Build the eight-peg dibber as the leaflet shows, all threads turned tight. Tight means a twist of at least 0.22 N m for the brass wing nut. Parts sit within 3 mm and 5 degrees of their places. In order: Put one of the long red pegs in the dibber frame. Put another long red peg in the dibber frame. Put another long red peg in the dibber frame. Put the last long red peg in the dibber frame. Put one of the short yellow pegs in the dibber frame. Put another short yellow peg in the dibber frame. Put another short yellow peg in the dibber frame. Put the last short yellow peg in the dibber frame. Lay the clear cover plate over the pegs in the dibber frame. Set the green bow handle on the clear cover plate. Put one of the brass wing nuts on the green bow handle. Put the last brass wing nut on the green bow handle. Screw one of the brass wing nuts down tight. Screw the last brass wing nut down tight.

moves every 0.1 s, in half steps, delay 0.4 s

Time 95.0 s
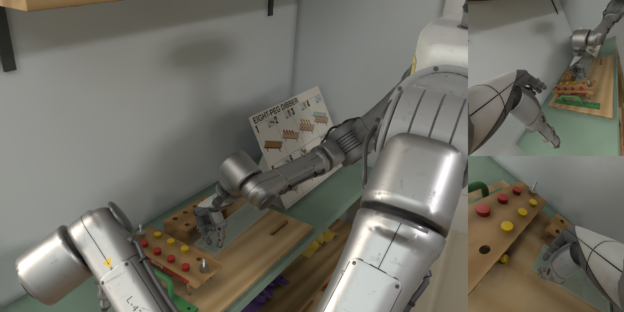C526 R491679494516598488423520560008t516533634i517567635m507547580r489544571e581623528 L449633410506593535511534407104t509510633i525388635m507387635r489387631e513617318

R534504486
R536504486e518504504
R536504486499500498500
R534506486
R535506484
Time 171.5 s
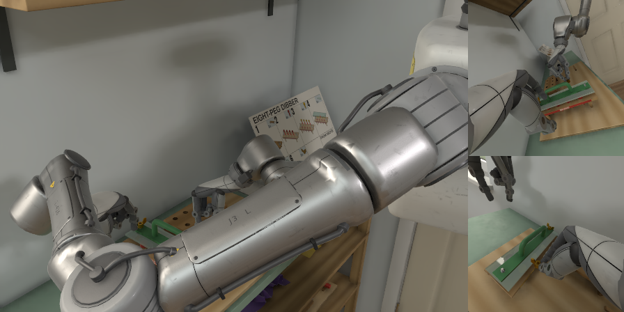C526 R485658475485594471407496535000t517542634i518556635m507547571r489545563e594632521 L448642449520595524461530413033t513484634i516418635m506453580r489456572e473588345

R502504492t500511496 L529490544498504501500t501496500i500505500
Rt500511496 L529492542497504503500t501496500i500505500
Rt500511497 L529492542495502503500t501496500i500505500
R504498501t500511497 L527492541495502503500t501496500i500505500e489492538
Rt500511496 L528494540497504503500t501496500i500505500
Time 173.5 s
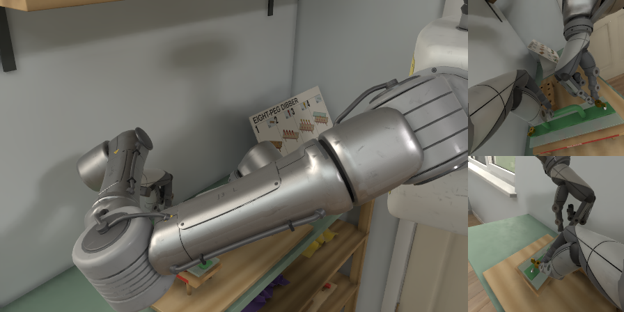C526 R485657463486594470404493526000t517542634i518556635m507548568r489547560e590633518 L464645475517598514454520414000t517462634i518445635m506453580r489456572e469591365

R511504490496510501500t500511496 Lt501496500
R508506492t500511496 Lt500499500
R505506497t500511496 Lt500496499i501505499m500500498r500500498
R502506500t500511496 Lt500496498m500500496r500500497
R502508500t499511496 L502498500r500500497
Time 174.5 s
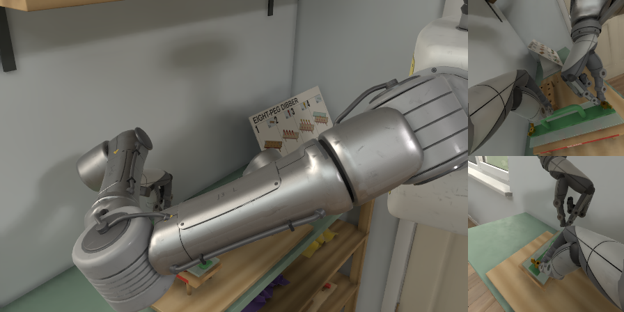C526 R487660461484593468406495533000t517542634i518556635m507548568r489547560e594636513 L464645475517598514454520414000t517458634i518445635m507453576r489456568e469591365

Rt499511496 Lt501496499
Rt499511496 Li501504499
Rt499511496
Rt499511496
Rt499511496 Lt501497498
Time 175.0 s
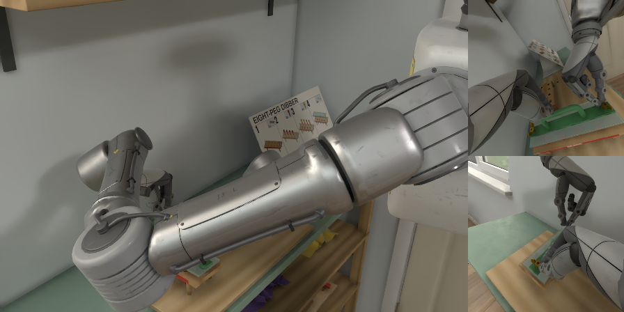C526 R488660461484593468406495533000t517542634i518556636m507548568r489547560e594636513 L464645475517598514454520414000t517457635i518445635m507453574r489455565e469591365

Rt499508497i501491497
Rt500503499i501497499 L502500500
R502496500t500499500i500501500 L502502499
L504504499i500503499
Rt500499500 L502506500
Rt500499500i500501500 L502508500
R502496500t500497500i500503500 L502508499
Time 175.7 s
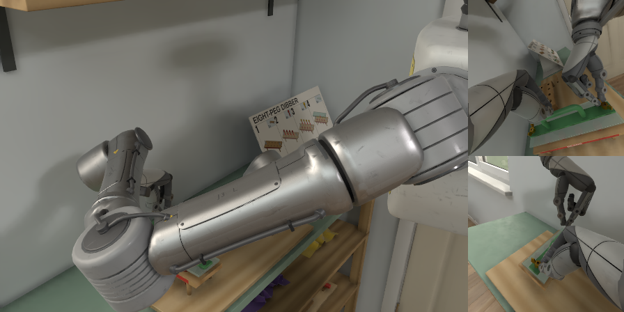C526 R488660461484593468406495533000t517541634i518557636m507548568r489547560e594636513 L464645475517598514454520414000t517458634i519445636m507453574r489455565e469591365

R504488499t499493500i499509499m500499503r500499503 L502506499
R505480497t500498500i499504500m500498504r500499505
R505474497504494499500t499497500i499505500m500499508r500497507 L504500501
R505472497508486500500t499495500i499505500r500498507
R504480499513478499500t498491500i499508500r500499505
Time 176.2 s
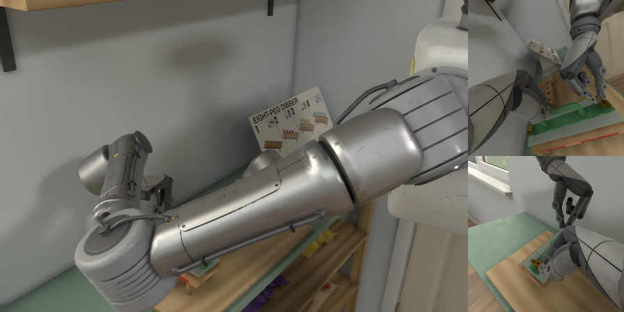C526 R487660462484593468406495533000t517538634i518559636m507548568r489546560e594636513 L464648474517598514454520414000t517458634i519445636m507453574r489455565e470592366

R502492500515470497500t498489500i499510500m500500502r500500503
R502496500517466498500t499490500i500510500m500500502r500500502e467460550 L502498499
R504498501517466498500t499495500i500507500m500500502
R504498501517466496500m500500502
R504498499515466495500t500501500m500500502
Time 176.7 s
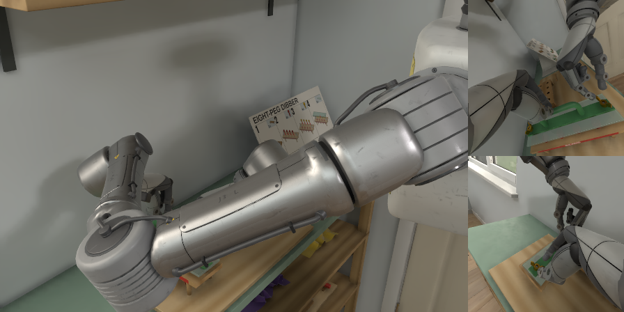C526 R488654461488596473402493520013t515529634i516570635m507547577r489544570e589632519 L464648475517598514454520414000t517458634i519445636m507453574r489455565e470592366

R504496499515468497500t500501500
R504498499517468498500
R504500501517466498500
R502500500515470497500
R502500499511480498500
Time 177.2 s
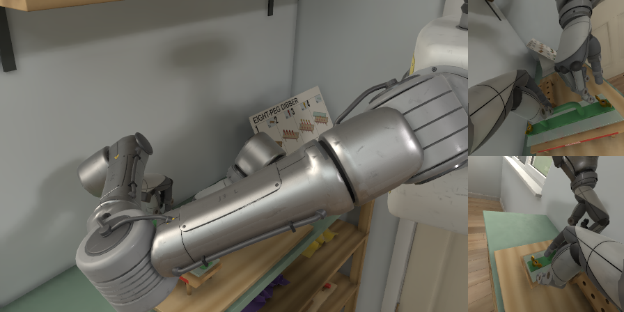C526 R489655462497599487401495488024t514522634i516578635m507547580r489544571e581622530 L464648475517598514454520414000t517458634i519445636m507453574r489455565e470592366

R504502499504490499500
Lt500497499
hold
R502498499500500500500
hold
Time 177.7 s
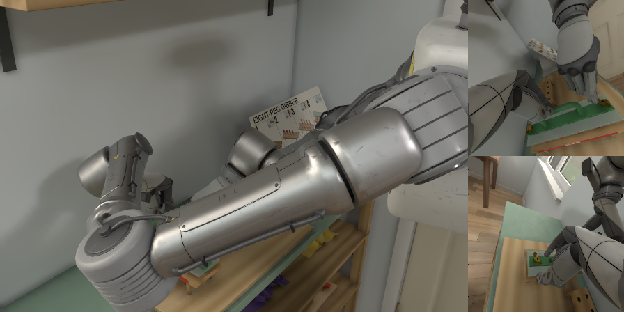C526 R489655462500600500407500464024t514523634i516579635m507547580r489544571e575615534 L464648475517598514454520414000t517458634i519445636m507453574r489455565e470592366

hold
hold
hold
L502500500
L502506500
L502512499
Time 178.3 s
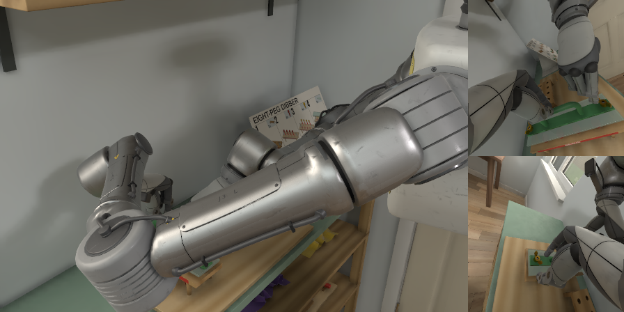C526 R490655462500600500407500463024t514523634i516579635m507547580r489544571e575615534 L464648474517598514454520414000t517458634i519445635m507453574r489455565e470592366

L502516499
L502516499
L502516499
L502520499t501493498i501506498m500500501r500501501
L502524499
L502528499r500501502
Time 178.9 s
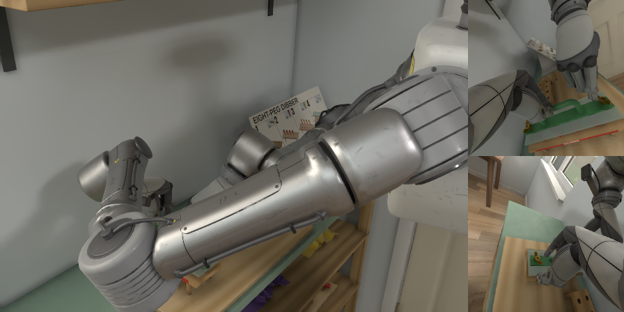C526 R490655462500600500407500463024t514523634i516579635m507547580r489544571e575615534 L464650475517597514454521414000t517458634i519445635m507453574r489455565e471593366

Lm500500501
Lt501492498i500506498
hold
Lt501492498
R500500502 L501528496
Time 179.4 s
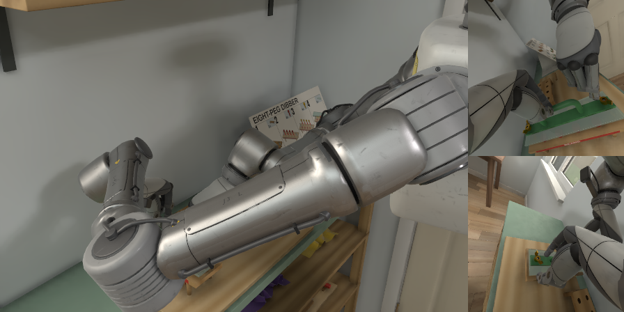C526 R490655462500600500407500463024t514523634i516579635m507547580r489544571e574615534 L464651475517597515454521414000t517458634i519446635m507453575r489456567e471594367

R498504501 L501532496
R498510501
R498516501
R496522501
R496518501
R499510504
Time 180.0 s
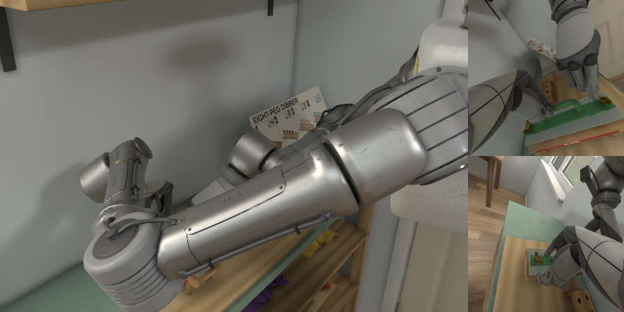C526 R490656462500600500407500463024t514523634i516579635m507547580r489544571e575615534 L464651475517597515454521414000t517458634i518446635m507453576r489456567e471594367

R511504513
R522502520
R527500515
R528500505
R525502490e510502502 L501534496
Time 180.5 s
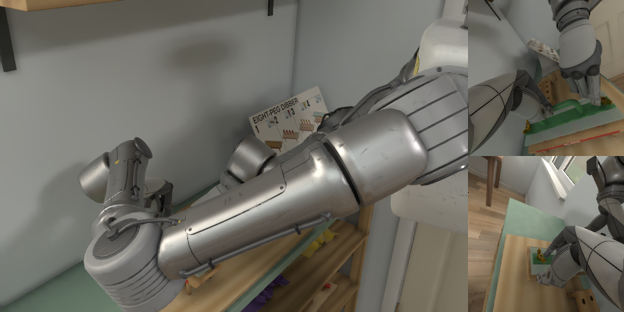C526 R490660462500600500407500463024t514523634i516579635m507547580r489544571e577616534 L464651475517597515454521414000t517458634i518446635m507453576r489456567e471594367

R518502478i501495499
R506500468i501494499
R496500464
R485500468i502494500
R478500470
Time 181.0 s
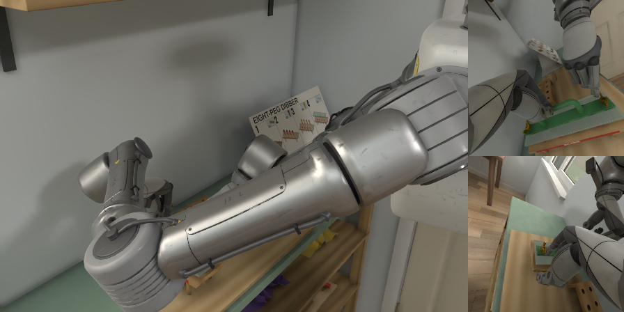C526 R496660464500600500407500463025t514523634i515582636m507547580r489544571e581617536 L464651475517597515454521414000t517458634i518446635m507453576r489456567e471594367

R472502487
R472502504i500505501
R477502519i500507501
R483502529i499508501
R494500535i499508501
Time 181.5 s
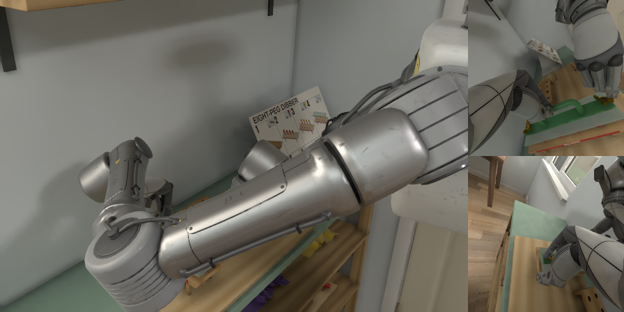C526 R494660456500600500407500463020t514523634i517572634m507547580r489544571e576619530 L464651475517597515454521414000t517458634i518446635m507453576r489456567e471594367

R503502538i498508501
R514504534i498507501
R522506530
R525506514i497498500
R528502496i498493499
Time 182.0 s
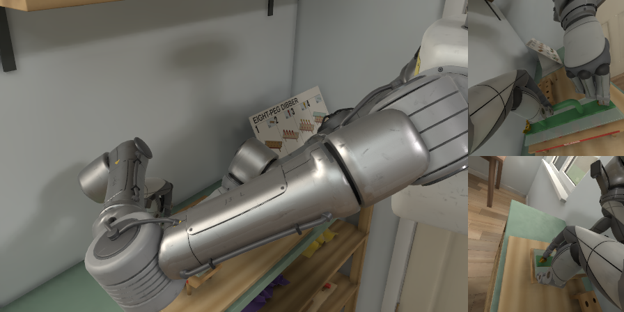C526 R491660461500600499407500462023t514523634i518577635m507547580r489544571e576616534 L464651475517597515454522414000t517458634i518446635m507453576r489456567e471594367

R521500480i499491499 L501532496
R509502471i501489499
R498502465i502490499
R490502465i501493499
R483502469i501495500
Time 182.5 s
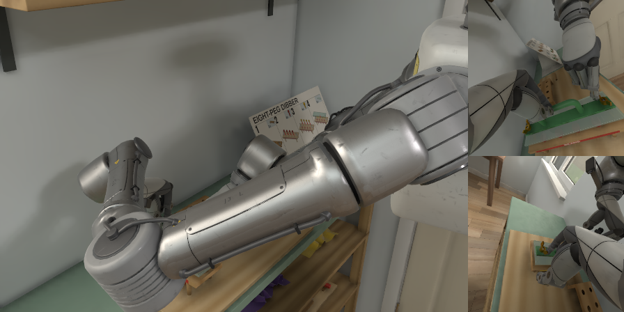C526 R496660464500600500407500463028t514523634i514587636m507547580r489544571e582618535 L464651475517597515454521414000t517458634i518446635m507453576r489456567e471594367

R477502476
R472502495i500504501
R474502512i500506501e484486508
R485502513i500508501 L503532497
Ri499509501
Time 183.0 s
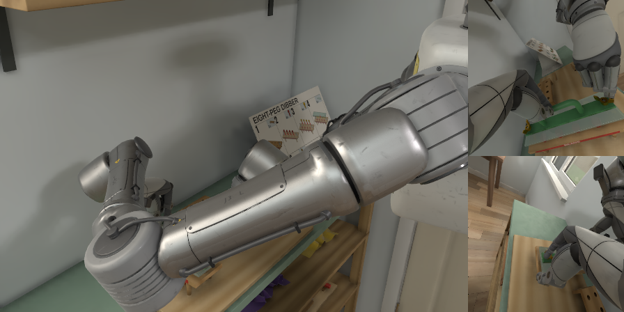C526 R494660457500600500407500463020t514523634i516571634m507547580r489544571e577620530 L464651475517597515454521414000t517459634i518447635m507453576r489456567e471594367

Ri499509501
hold
Ri499507501
hold
R498500508i498504500
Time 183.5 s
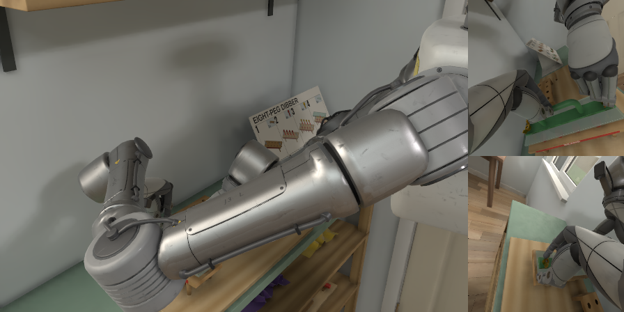C526 R490660457500600500407500463022t514523634i517575635m507547580r489544571e574618531 L464651475517597515454521414000t517458634i518446635m507453576r489456567e471594367

R495502519
R497502530
R506502534i499501500
R515500532i499499500
R523500524i499496500
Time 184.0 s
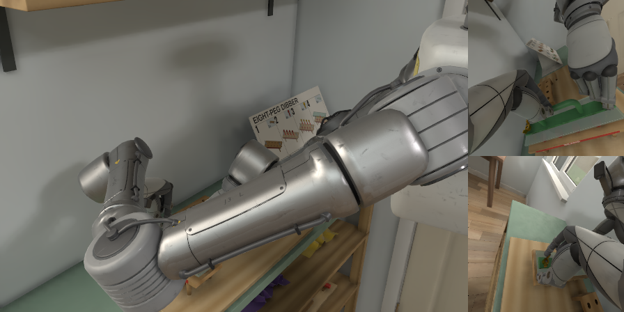C526 R490660458500600500407500462025t514523634i516581636m507547580r489544571e575618532 L464651475517597515454521414000t517458634i518446635m507453576r489456567e471594367

R528502511i500494500
R526502496i501492499
R521502482i501491499
R511502472i502490499
R502500466i502491499
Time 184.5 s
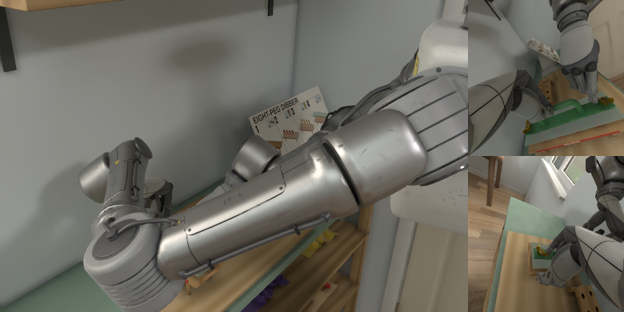C526 R493660465500600500407500463027t514523634i515586636m507547580r489544571e580617536 L464651475517597515454521414000t517458634i518446635m507453576r489456567e471594367

R490500467i502492499
R483502469
R476502482i501500501
R472502495i500504501
R475502510i500507502
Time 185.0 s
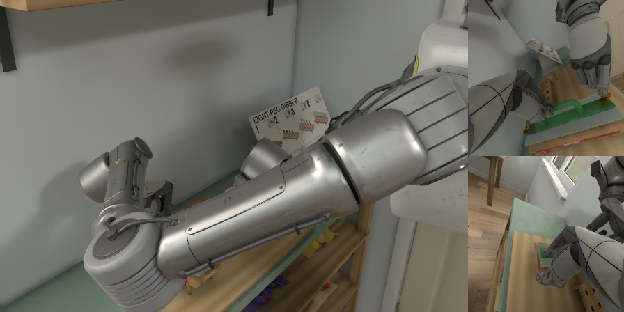C526 R496660460500600500407500464022t514523634i515576635m507547580r489544571e579620532 L464651475517597515454521414000t517458634i518447635m507453576r489456567e471594367

R480502522i499509501
R488502532i499510502
R498502541i498509501
R509502539i498509501
R519506531e523490524
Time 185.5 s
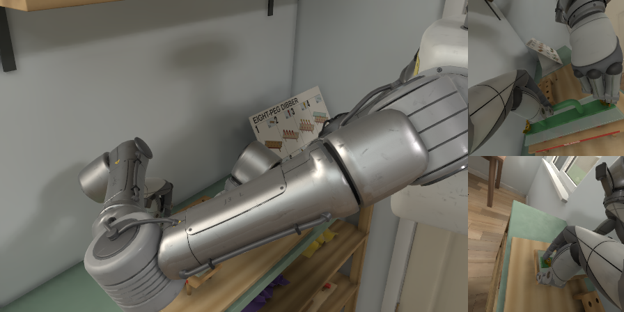C526 R491660457500600500407500463019t514523634i518571635m507547580r489544571e575619531 L464651475517597515454521414000t517458634i518446635m507453576r489456567e471594367

R524506518i497500500e522496518 L503534497
R528502503i498495499
R524500487i499492499
R516502477i501490499
R504502468i502489499 L501532496
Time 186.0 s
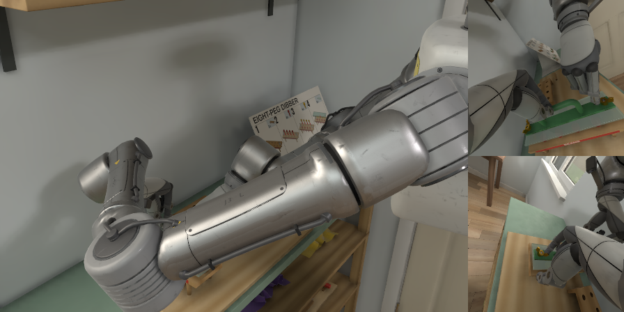C526 R493661464500600500407500462028t514523634i516587636m507547580r489544571e580616536 L464651475517597515454522414000t517458634i518446635m507453576r489456567e471594367

R495502462i502491499
R485502468
R480502471i501496500
R474502488i501501501
R472502506i500505502
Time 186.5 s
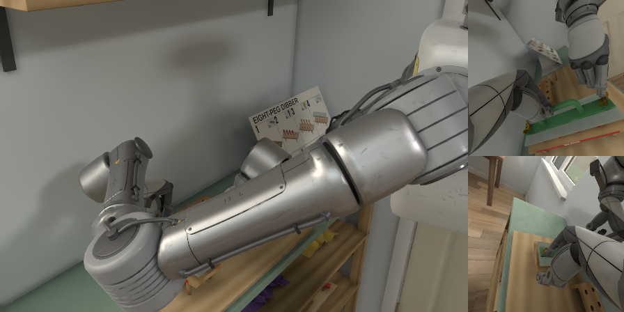C526 R496661461500600500407500464024t514523634i515580635m507547580r489544571e580619533 L464651475517597515454521414000t517459634i518447635m507453576r489456567e471594367

R478502522i500507502
R487502530i499509502
R497502538i498508501
R503504538i498508500
R504506528i497507500
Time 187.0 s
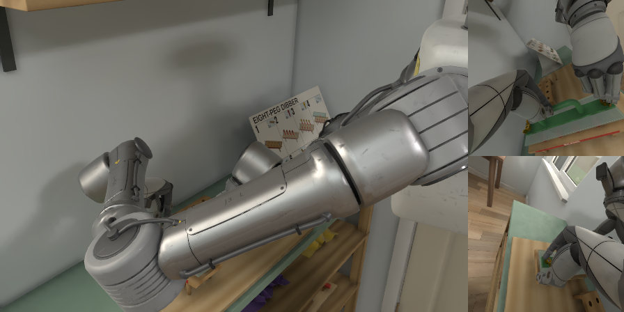C526 R491661457500600500407500463020t514523634i518571635m507547580r489544571e575619531 L464651475517597515454521414000t517458634i518446635m507453576r489456567e471594367

R500506518i497504500
hold
Ri499497500
Ri499495499
R503500505i500494499
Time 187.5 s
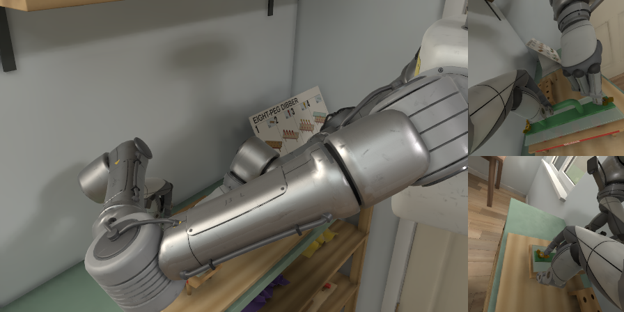C526 R491661463500600500407500462026t514523634i516584636m507547580r489544571e578617534 L464651475517597515454522414000t517458634i518446635m507453576r489456567e471594367

R508500508i501493499
R510500509i501493499
R511500507i501493499
R511502505i501492500
R512502503
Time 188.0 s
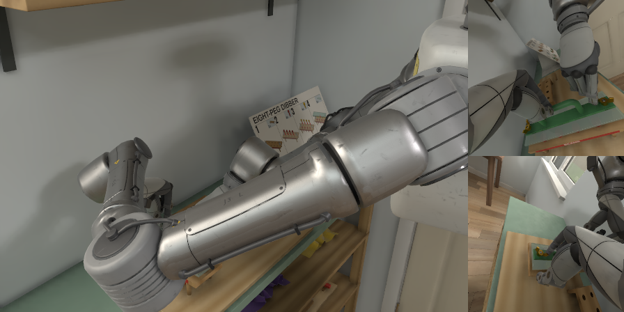C526 R491661464500600500407500463026t514523634i515583635m507547580r489544571e579617535 L464651475517597515454522414000t517458634i518446635m507453576r489456567e471594367

R512502501i501493500
R513500497i501493499
R512500495
R508500492
R509500490i502495499
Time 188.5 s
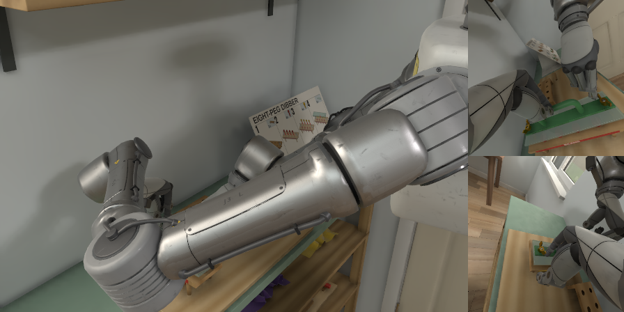C526 R494661465500600500407500463024t514523634i515580636m507547580r489544571e581617536 L464651475517597515454521414000t517458634i518446635m507453576r489456567e471594367

R507500487
R506500485
R504500482
R502500482
R500500502500500500500
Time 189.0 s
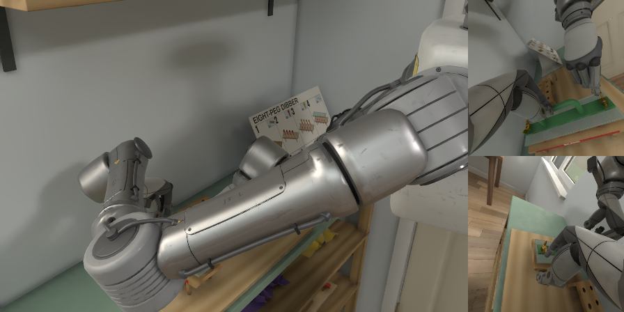C526 R497661464500600500407500463024t514523634i515579635m507547580r489544571e582618535 L464651475517597515454521414000t517458634i518446635m507453576r489456567e471594367

hold
R500500502i502498500
Ri501500501
Ri501501501
Ri500502501
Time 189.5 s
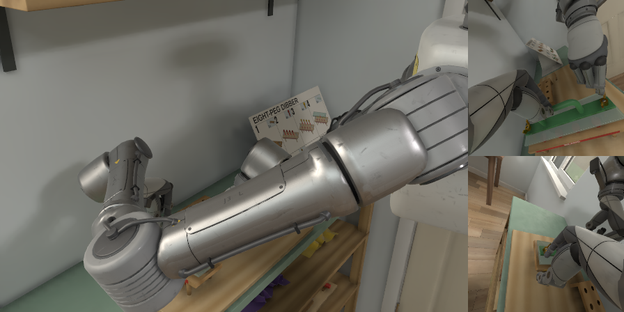C526 R497661464500600501407500464022t514523634i517575635m507547580r489544571e582619535 L464651475517597515454521414000t517458634i518446635m507453576r489456567e471594367

R498498500
R498490500i500503500
R498482500i500503500
R498478500
R496478499t500503500i499497500
R490484498t501506500i499492500
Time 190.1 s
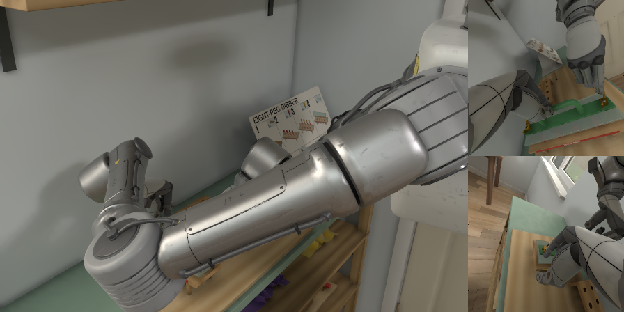C526 R497660464500600500407500464022t514523634i517576636m507547580r489544571e582618535 L464651475517597515454521414000t517458634i518446635m507453576r489456567e471594367

R481488495t502509500i500489500
R472494495t502510501i500494500
R468496494t501508501i500494500
R468498494t500503500i500496500
R474500496t500502499i500497499
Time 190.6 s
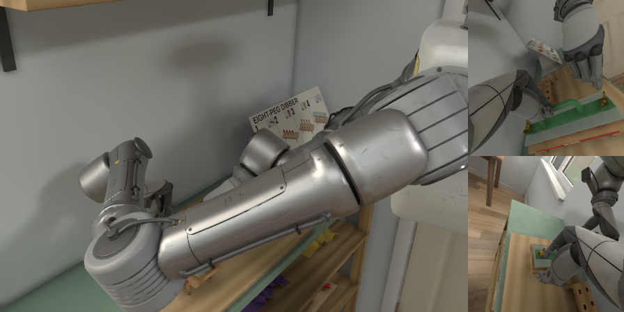C526 R495655463500600500407500464014t515529634i517571636m507547580r489544571e579617535 L464651475517597515454521414000t517458634i518446635m507453576r489456567e471594367

R482502498t500501500i500498500
R488502497
R492502498t500501500
R496502501
R498502501
